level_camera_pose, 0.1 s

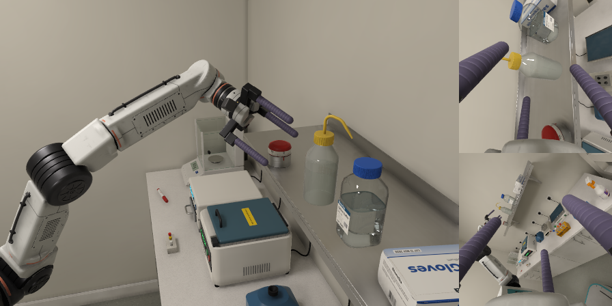R -453 567 106, 93 7 35, 32 26 -91, 116. L 111 363 844, 74 40 -54, -63 69 -35, 116. Camera 2014, -1 43 90, 100 2 0
R387642276593507535532526409116 L528591461574540446437569465116

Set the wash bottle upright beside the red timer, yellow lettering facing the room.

R387642277593507535532526409116 L529592465573542447436570468116
